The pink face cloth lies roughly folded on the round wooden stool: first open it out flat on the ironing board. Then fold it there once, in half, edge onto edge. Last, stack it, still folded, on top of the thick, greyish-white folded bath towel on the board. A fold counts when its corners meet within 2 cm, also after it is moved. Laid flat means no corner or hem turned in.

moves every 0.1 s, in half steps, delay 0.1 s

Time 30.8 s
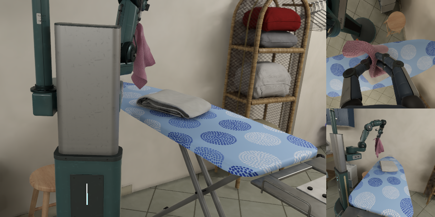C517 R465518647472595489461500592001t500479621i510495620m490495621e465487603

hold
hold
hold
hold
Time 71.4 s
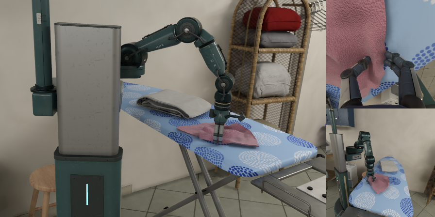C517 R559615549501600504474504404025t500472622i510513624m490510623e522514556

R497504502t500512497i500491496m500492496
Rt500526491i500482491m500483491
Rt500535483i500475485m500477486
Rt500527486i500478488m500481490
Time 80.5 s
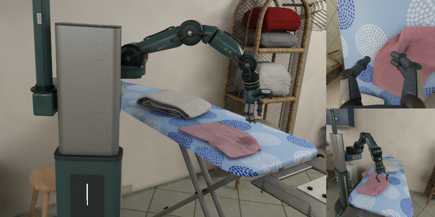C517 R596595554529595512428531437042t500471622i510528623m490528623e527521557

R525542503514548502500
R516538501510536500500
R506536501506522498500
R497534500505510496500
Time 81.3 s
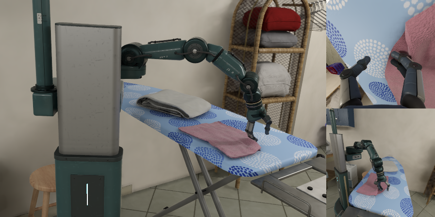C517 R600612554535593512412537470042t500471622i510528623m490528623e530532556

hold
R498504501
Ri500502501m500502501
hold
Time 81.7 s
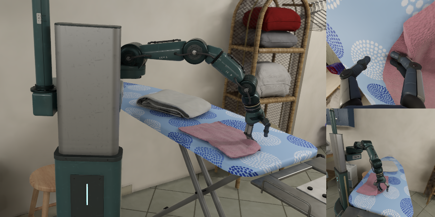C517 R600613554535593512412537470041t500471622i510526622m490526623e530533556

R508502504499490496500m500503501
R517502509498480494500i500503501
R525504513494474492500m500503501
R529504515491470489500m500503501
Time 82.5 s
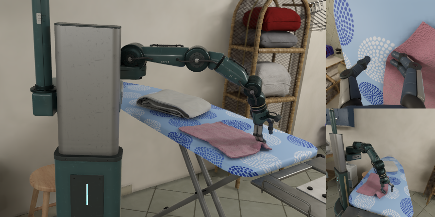C517 R609611559541590518436542435043t500471622i510529624m490529623e532539555

R500444507492478496500i500499499
R490434503492478499500m500499500
R472432504489466499500m500498499
R457436503482452496500
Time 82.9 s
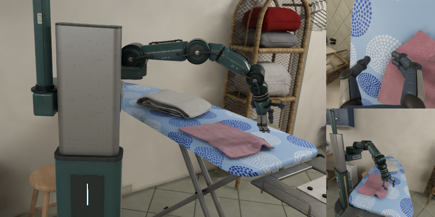C517 R607598560539590519452538421043t500471622i510528623m490530623e530529556

R450434503476444496500e474422505
R447430503475440497500
R446430502476438496500
R446430502476436496500
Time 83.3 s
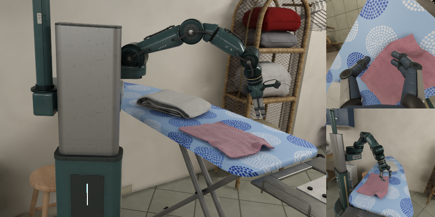C517 R597585560534592519488524404042t500471622i510528623m490528623e525515557

R447428503478436497500
R447430503480438497500
R450436503482442496500
R456444501483448498500
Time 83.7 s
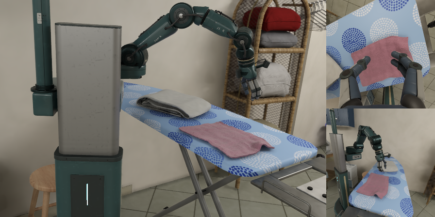C517 R585568560528594519539506408042t500471622i510528623m490528623e513500559

R467458503489460499500
R477472503492474499500
R488484501494486499500
hold
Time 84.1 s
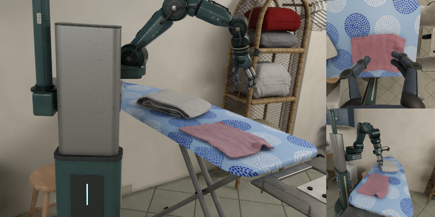C517 R579561561525595518559500419042t500471622i510528623m490528623e509496559

hold
hold
hold
R494514512498502501500
R491530525494502502500
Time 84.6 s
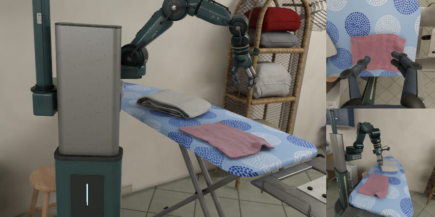C517 R579562561525595517558500419042t500471622i510528623m490528623e509496560

R487550538488500504500
R483568551484502505500
R480582563480502507500
R478592570478502507500
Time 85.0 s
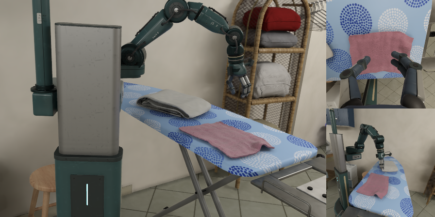C517 R576577571520598506558493419042t500471622i510528623m490528623e511499569

R477596571476502508500
R477594568478502507500
R480586563479502506500
R483574553484502505500
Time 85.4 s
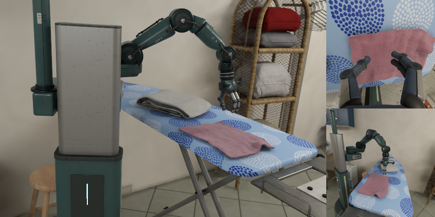C517 R572598586514598489557483420043t500471622i510528623m490528623e516510584

R488558540490502503500
R494546528494502502500
R497538522
R500534520
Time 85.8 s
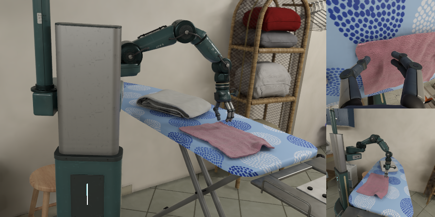C517 R571609593512598483557479420043t500471622i510528623m490528623e519518590

R505524519
R505510519
R506502518
R507500520
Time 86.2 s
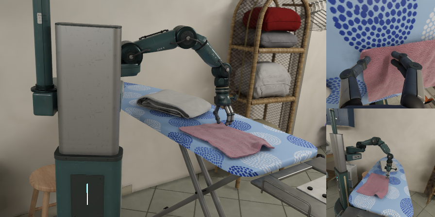C517 R572613598512598483557479420042t500471622i510528623m490528623e520524593

R507500520
R507498520
R507498520
R507500520
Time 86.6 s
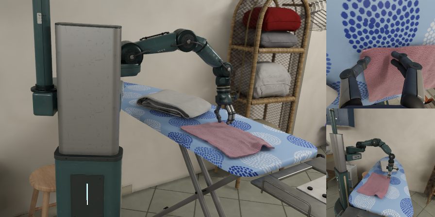C517 R574613602512598483557480420042t500471622i510528623m490528623e521527595

R507500520
R507498520
R508494517
R507488515
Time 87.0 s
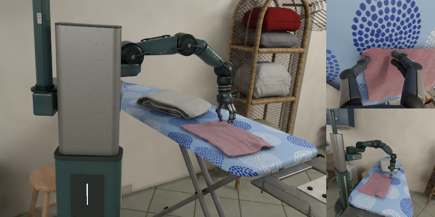C517 R576613607512598483557480420042t500471622i510528623m490528623e521532597

R505468506503500500500
R504452492504500502500
R508456468508500501500
R514470446513498497500
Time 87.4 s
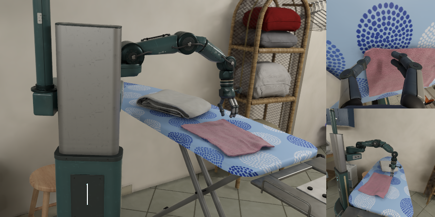C517 R578605605511598487557483420042t500471622i510528623m490528623e522527594

R522484417520498493500
R527494394524498489500
R531500383526498488500
R531500380527498486500
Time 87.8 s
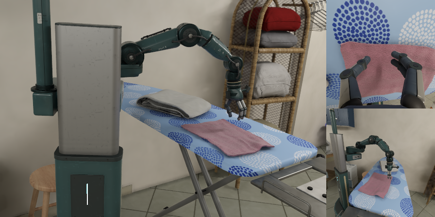C517 R585603584518598504557492418042t500471622i510528623m490528623e524519577

R530500381527498486500
R529500384526498488500e520508391
R530502391523496487500
R527502404521496489500
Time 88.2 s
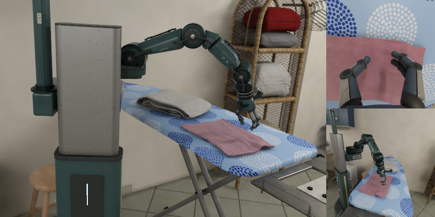C517 R591604562526594521558502418042t500471622i510528623m490528623e527519560

R520506431515498491500
R515512458511498494500
R509522483
R508528497502500499500
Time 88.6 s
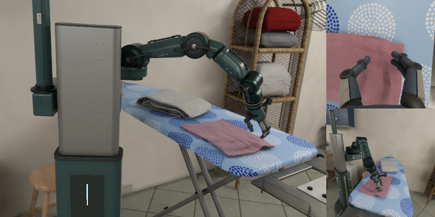C517 R596607548531590531559508420042t500471622i510528623m490528623e529528543

R508532504
R508532504
R510524507502498496500
R513514510504496492500
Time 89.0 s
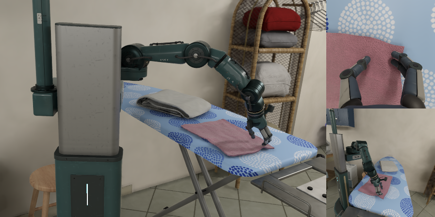C517 R598613548531589532560508420042t500471622i510528623m490528623e531533543

R515508509507494490500
R514502512509494488500m500501501
R513490513505494494500m500502502
R509476511502494499500m500503502
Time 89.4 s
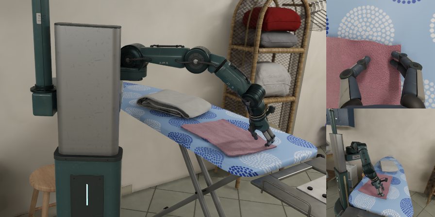C517 R602613550536585538564507423042t500471622i510528623m490527623e531539542

R499456506496496505500
R491438505493500510500
R479428511490502510500m500499499
R467422520490502507500
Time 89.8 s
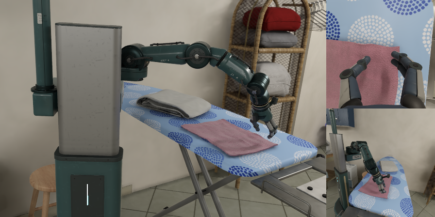C517 R601601551531589534564507424043t500471622i510528623m490529623e531530544

R455410530491504505500
R446402534491506505500
R443396534489506506500
R444398533489504506500
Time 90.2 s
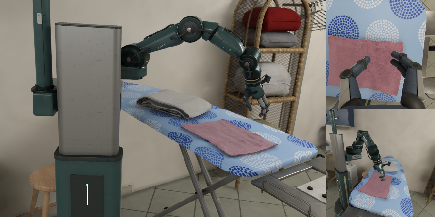C517 R592583557530591528561504421042t500471622i510528623m490528623e524513551

R449406532492504506500
R458422527494504505500
R475454517495502504500
hold
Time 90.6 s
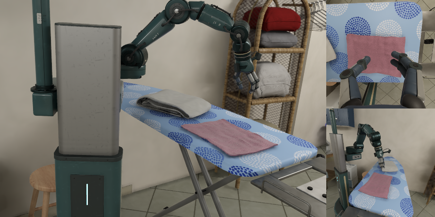C517 R582564563527594521559501419042t500471622i510528623m490528623e511498560

R498498501
hold
hold
hold
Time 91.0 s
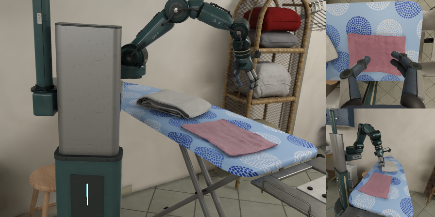C517 R582564563527594521559501419042t500471622i510528623m490528623e511498560

R489484506497502500500
R483472511
R486480508
hold
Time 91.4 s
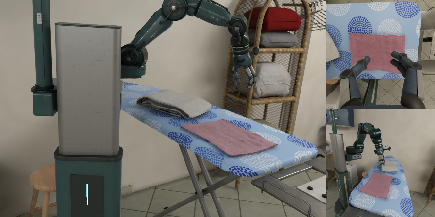C517 R580560564527594519558500419042t500471622i510528623m490528623e509496561

R498498501
hold
R497500500498500501500
R494510492
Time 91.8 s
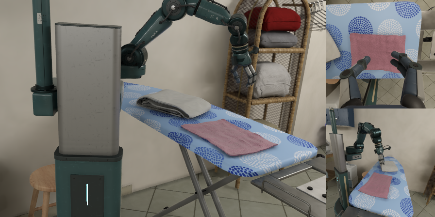C517 R580560564526595519558500419042t500471622i510528623m490528623e509496561

R491522482498502504500
R487538467496504508500
R483554452494504512500
R479568440493504513500
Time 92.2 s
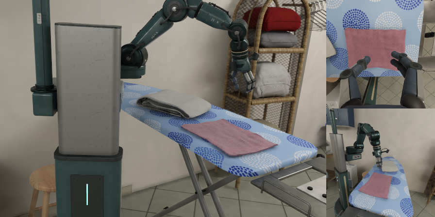C517 R578569557521596516556501417042t500471622i510528623m490528623e511498558

R476578433493506513500
R475580431493506513500
R476580430491506515500
R476580430492506516500
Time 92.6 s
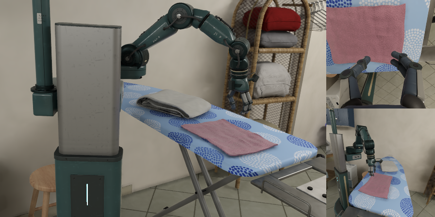C517 R573587541511599510552503415042t500471622i510528623m490528623e517505550

R476578433491506515500
R478572439493506513500
R481564449493504510500
R487552467493502508500
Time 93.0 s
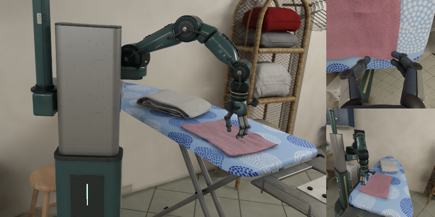C517 R568603527501600505549504413042t500471622i510528623m490528623e522515542

R491540482496502505500
R494534492
R496530495
R498528497
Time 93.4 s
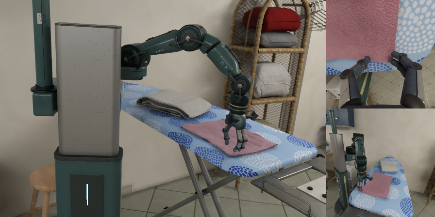C517 R567612524498600503548504412042t500471622i510528623m490528623e525521540

R497526500
R498514504
R498504504
Ri500500501m500501501
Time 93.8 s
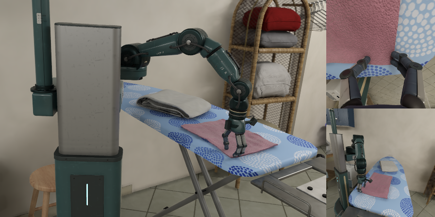C517 R567615524499600503548503412042t500471622i510528622m490527622e526523539

hold
Rt500504500i500496501m500497501
Rt500505500m500496500
Ri500496500m500495500
Rt500505500i500495500m500495500
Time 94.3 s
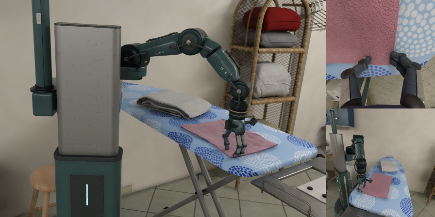C517 R567615523499600503548503412036t500475622i510526623m490525623e526523539

Rt500505500
Rt500505500m500496500
Rt500505500i500496501m500496501
Rt500505500m500496501
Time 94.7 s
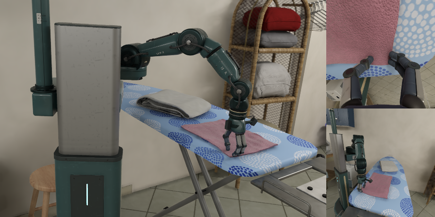C517 R567615524499600503548503412029t500479622i510524623m490521623e526523539

Rt500505500i500496500m500495500
Rt500506500i500495500m500494500
Rt500506500i500495500m500494500
Rt500507499i500495500m500494500
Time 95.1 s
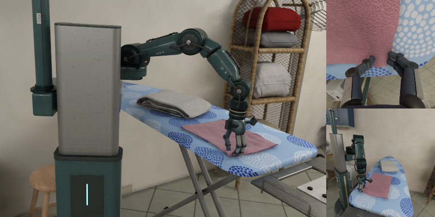C517 R567615524499600503548503412023t500482623i510521623m490518624e526523539

Rt500502499i500495500m500494500
Ri500495500m500494500
Ri500495500m500494499
Ri500495500m500493499
Ri500495500
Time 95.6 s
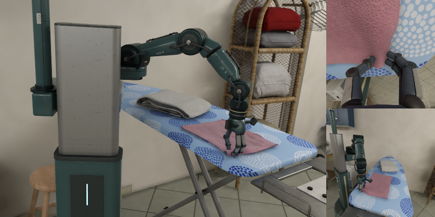C517 R567615523499600503548503412019t500482623i510518623m490514624e526523539

Ri500495500
Ri500495500
Rt500501500i500495500
Rt500507498i500495499m500496499
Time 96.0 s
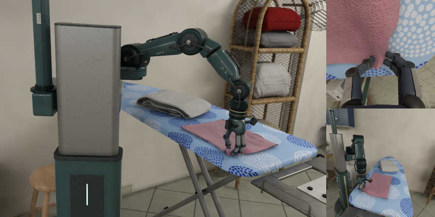C517 R567615524499600503548503412016t500482623i510515623m490509623e526523539

Rt500519491i500486494m500487494
Rt500529484i500477489m500480489
R495504504t500528483i500477489m500479488
hold
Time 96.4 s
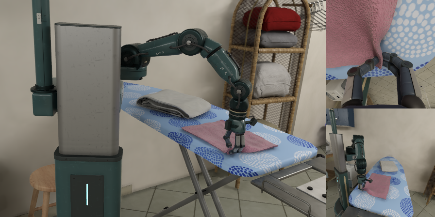C517 R567615524498600503548504412001t500491619i510508620m490505621e526523539

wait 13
R496500505
R495490514497504500500
R496478524497510500500
R495466539496516498500
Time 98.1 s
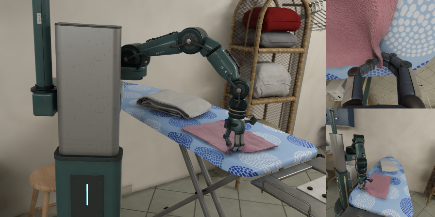C517 R567614525498600502546503411001t500491619i510507620m490506621e525522540

R493458550496520498500
R491466560494520499500
R489480564494520499500
R489490567496522498500
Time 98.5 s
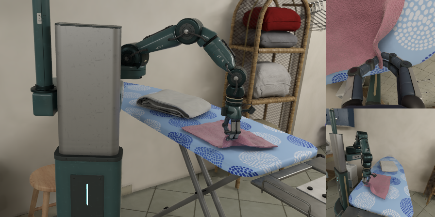C517 R566606538500600498531498405001t500491619i510507620m490506621e522514552

R489494567497522500500
R490496569496520501500
R488498570494520499500e495490546
R488498570494520499500
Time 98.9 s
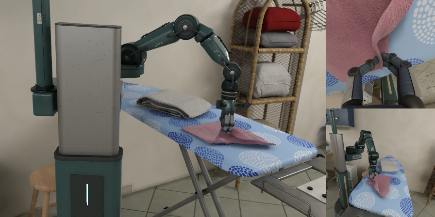C517 R564605553500600495515495401001t500491619i510507620m490506621e520511563

R489496567494520499500
R487498568494518499500
R480502566494514499500
R471510558492504499500
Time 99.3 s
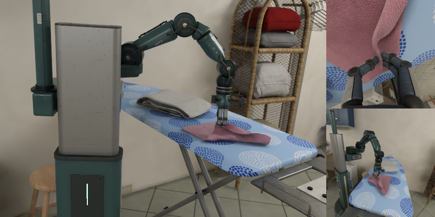C517 R561605568499600491502491400001t500491619i510506620m490506621e518510574

R464516548487492500500
R460518536489484499500
R462516527494480499500
R468514517497480500500
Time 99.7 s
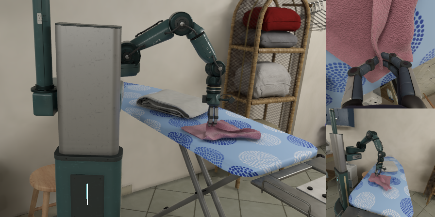C517 R553609576502599483511483402001t500491619i510507620m490506622e515510582

R471512512497482500500
R482506506500490500500
hold
R499500498
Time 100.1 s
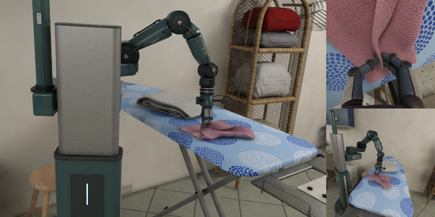C517 R549611578503598483519483403001t500491619i510507620m490506622e513509584

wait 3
R499498498
hold
R499500498
R499500498
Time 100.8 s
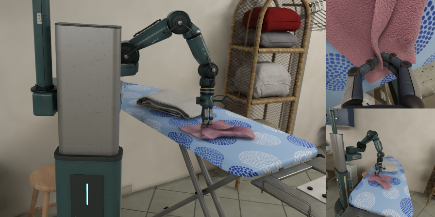C517 R550611578503599483519483403001t500491619i510507620m490506622e513509584

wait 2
Rt500521488i500486493m500482490
Rt500506497i500499499m500497497
Rt500487502i500515502m500515501
Rt500480503i500521503m500522502
Rt500478503i500521502m500523502
Rt500488502i500511501m500513501
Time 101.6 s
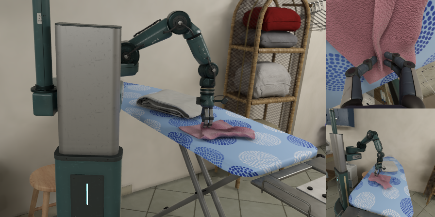C517 R550611578503599483519483403029t500478622i510521623m490520623e513509584

Rt500497500m500504500
hold
hold
R495498504
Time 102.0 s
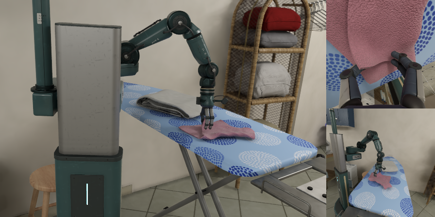C517 R550611578503599483519483403043t500471622i510528623m490528623e513509584

R492498509
R491500512503498500500
R488500517
R486498524506500501500
